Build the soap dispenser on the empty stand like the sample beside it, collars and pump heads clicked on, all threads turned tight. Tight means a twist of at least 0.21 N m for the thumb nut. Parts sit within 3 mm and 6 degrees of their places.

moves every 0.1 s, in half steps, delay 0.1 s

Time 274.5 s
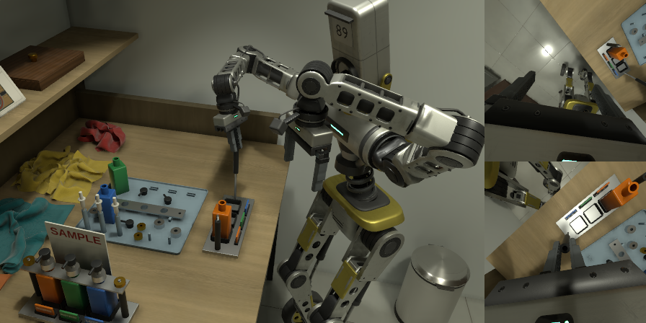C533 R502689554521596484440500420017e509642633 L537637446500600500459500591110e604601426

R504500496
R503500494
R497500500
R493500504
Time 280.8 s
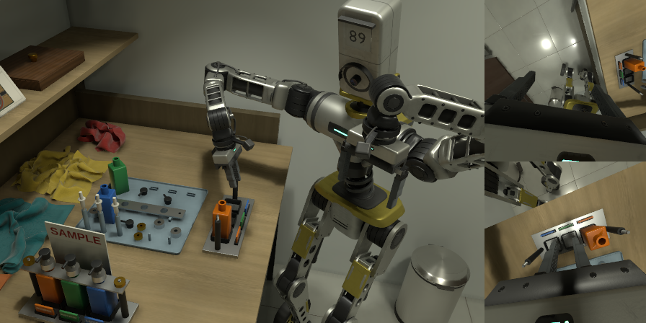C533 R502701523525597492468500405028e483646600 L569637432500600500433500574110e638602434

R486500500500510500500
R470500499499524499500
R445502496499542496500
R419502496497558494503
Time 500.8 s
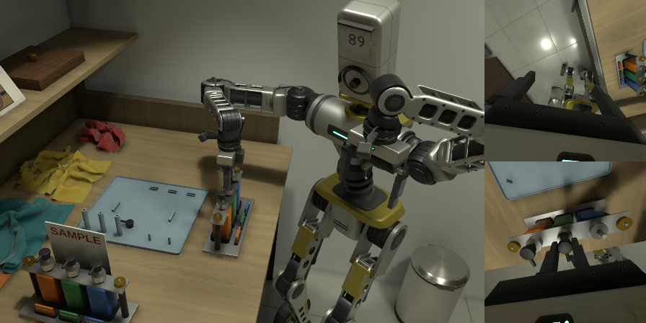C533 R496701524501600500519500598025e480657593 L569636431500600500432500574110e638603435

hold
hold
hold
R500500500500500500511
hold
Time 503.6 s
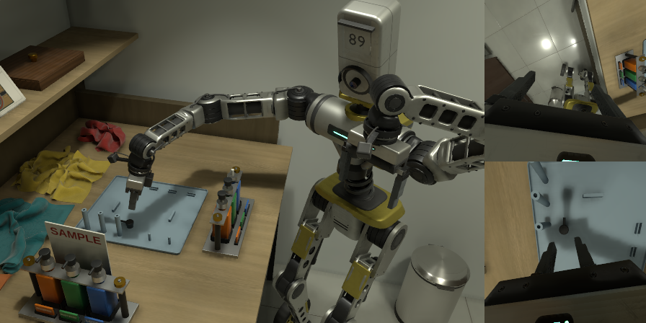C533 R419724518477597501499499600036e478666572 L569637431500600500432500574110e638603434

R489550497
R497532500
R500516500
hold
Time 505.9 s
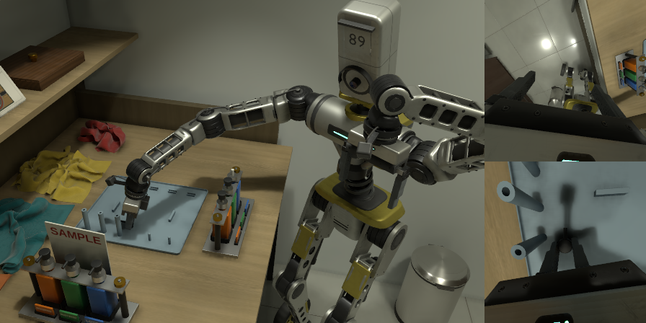C533 R417741517476597501503500600025e479673567 L569637431500600500432500574110e638603434

R501470501500498500500
R510454501500488500500e493472527
R521444504500474500500
R540436511500454500500
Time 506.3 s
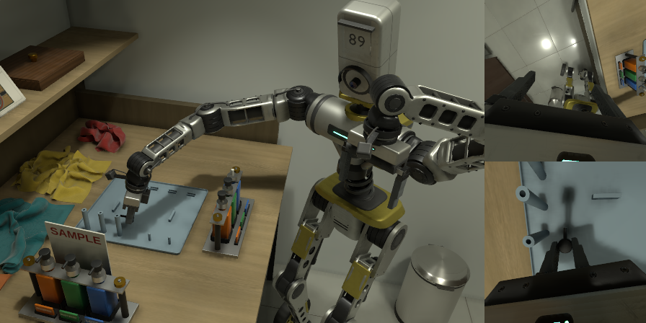C533 R420730518476597497488500599025e478668573 L569637431500600500432500574110e638603434

R557436514499436499500
R574444516499416499500
R588454519500402500500
R595460521500396500500
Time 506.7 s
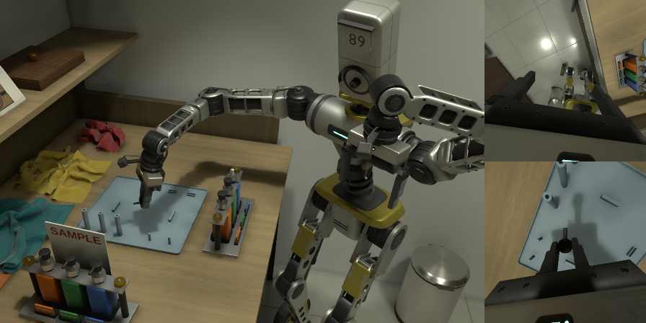C533 R437719522482597483430500572025e481662593 L569637431500600500432500574110e638603434

R596460522500394497500
R596460522500394497500
R596460525500394500500
R598460526500394500500
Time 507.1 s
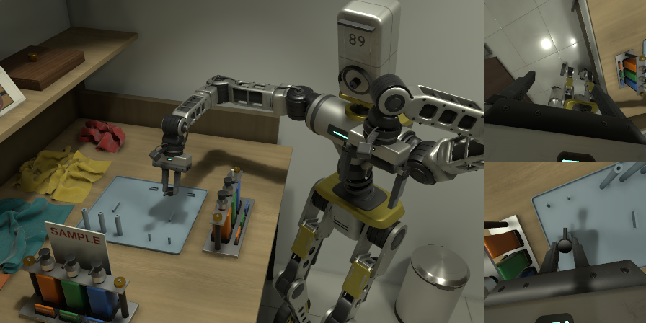C533 R458710527499597475400499500025e486658606 L569637431500600500432500574110e638603434

R598460526501392499500
R596460528501392499500
R595460529500394497500
R595460529500394497500
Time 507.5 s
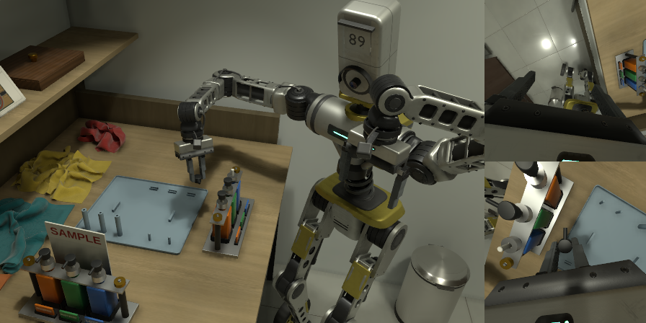C533 R477702533515597481424499435025e490656612 L569637431500600500432500574110e638603434

R592460529500396500500
R582466528500406500500
R569476526501418499500e494492494
R551486519501438499500e493492493
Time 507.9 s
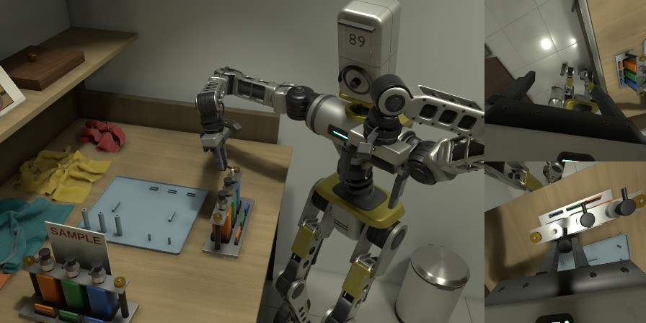C533 R495695539523597496484500401025e490655612 L569636431500600500433500574110e638603434

R534496511500460497500
R517502506500480497500
R504506501
hold
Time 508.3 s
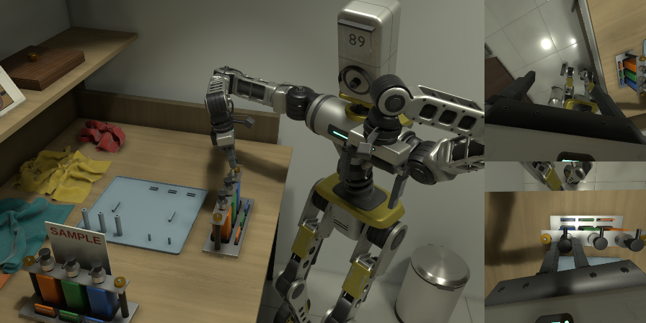C533 R500695541525597501504500400025e489654612 L569637431500600500432500574110e638603434

hold
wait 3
R500502500500498500500
R499508499501496501500
R499512499
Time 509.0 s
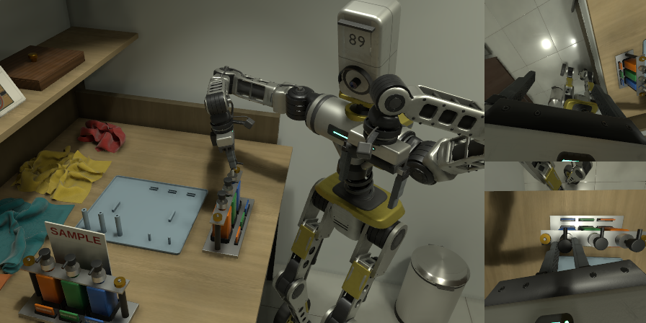C533 R499696541524597501505500400025e489655611 L569637431500600500432500574110e638603434

R500512500
R499510501
R499510501
R500510500
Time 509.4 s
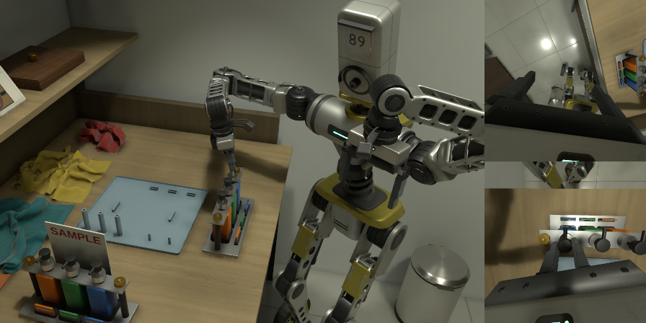C533 R499698541524597502505500400025e489655611 L569637431500600500432500574110e638603434

R500512500
hold
hold
R500500500
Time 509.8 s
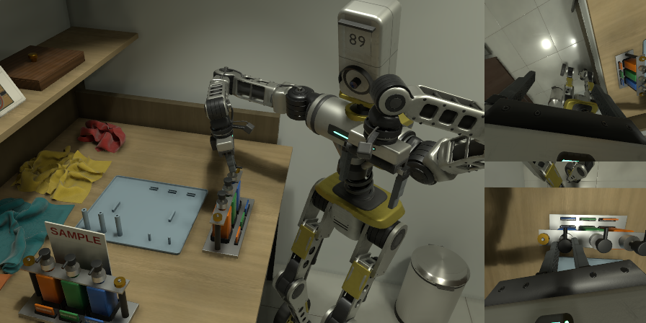C533 R499699541524597502505500400025e489655612 L569637431500600500432500574110e638603434

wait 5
R501506499
R501512499
R500522500500498500500
R500530500
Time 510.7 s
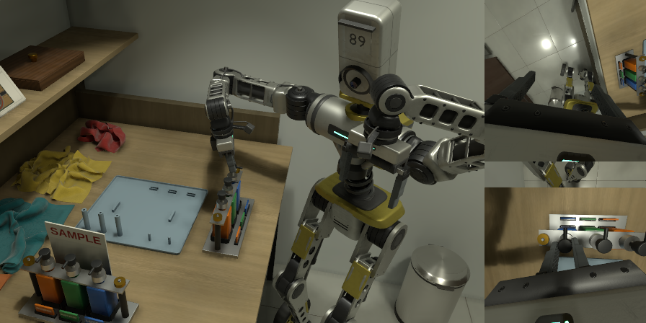C533 R499700541524597502506500400025e489655611 L570636431500600500432500574110e638603434

R500534500
R500530500500500500500
R500532500
hold
hold
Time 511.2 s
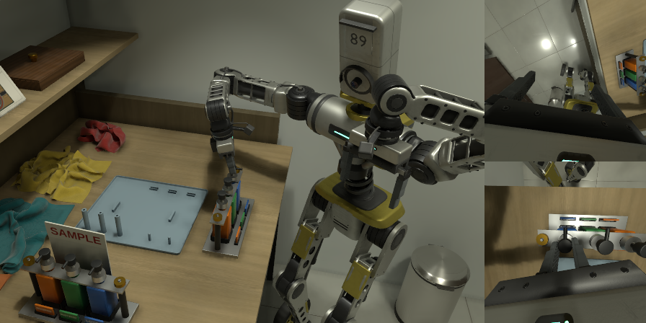C533 R499701541524597501506500400025e489655612 L570637431500600500432500574110e638603434

R500514500
R500498500
R500494500500500500500
hold
hold
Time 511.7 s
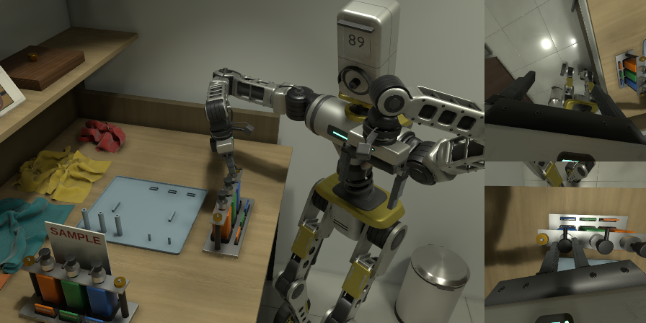C533 R499700541524597501506500400025e489656612 L569637431500600500432500574110e638603435

hold
hold
R500500500
hold
hold
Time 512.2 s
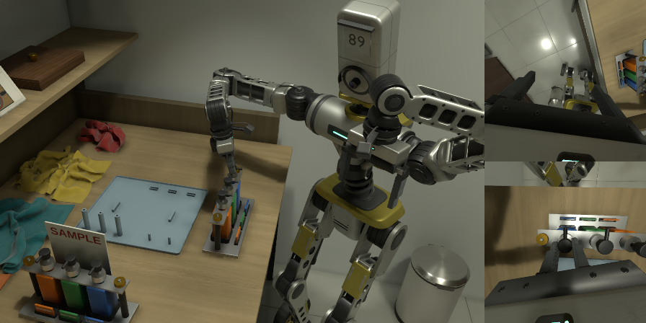C533 R499700541524597501506500400025e489655612 L569636431500600500432500574110e638603435

hold
R500500500500500500511
hold
hold
hold
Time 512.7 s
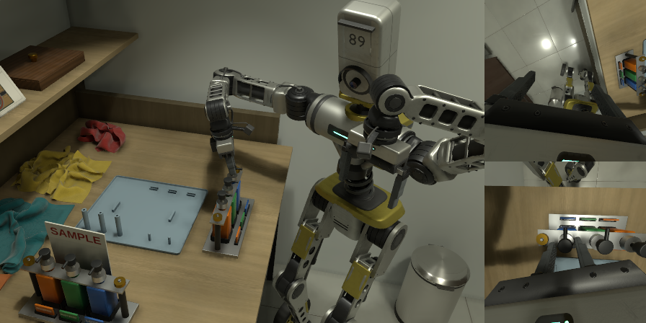C533 R499700541524597501506500400036e489655612 L569637431500600500432500574110e638603434

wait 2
R500484500
R501464499500500500505
R503442491
R506424480500500500516
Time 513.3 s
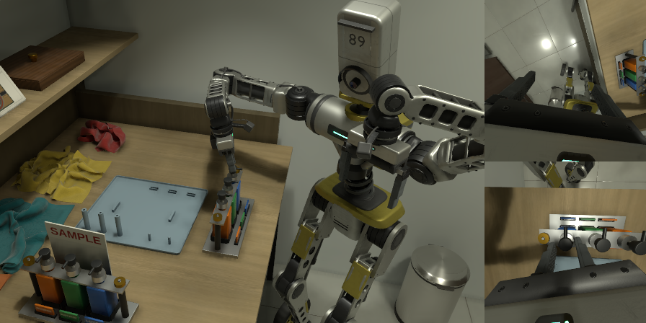C533 R499693540524597501506500400041e488655610 L569636431500600500432500574110e638603434

R508412460
R511410443500500500517
R514422435e465470413
R515436436501500499506e475458422
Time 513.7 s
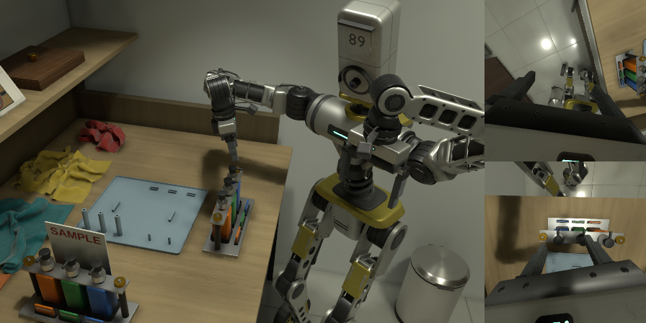C533 R502674529524597501506500400074e481650594 L569637431500600500432500574110e638603435

R512456450e488456446
R507474467e497464472
R503488486
hold
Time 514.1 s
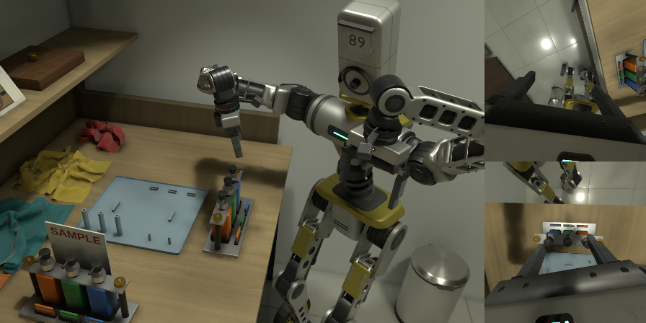C533 R503667521524597502506500400080e479643586 L569636431500600500432500574110e638603435

R500500500
hold
hold
hold
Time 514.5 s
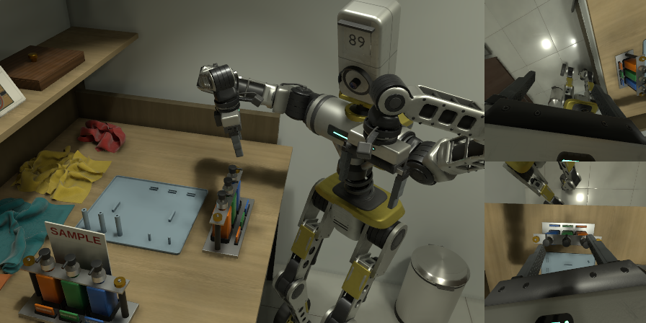C533 R503667521524597502506500400080e479643586 L569637431500600500432500574110e638603435

hold
hold
hold
hold
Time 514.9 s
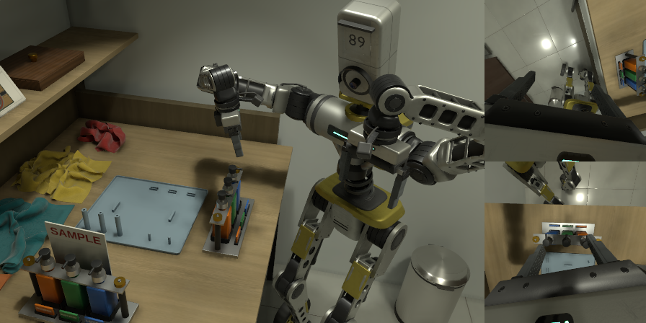C533 R503667521524597502506500400080e479643586 L569637431500600500432500574110e638603435

done
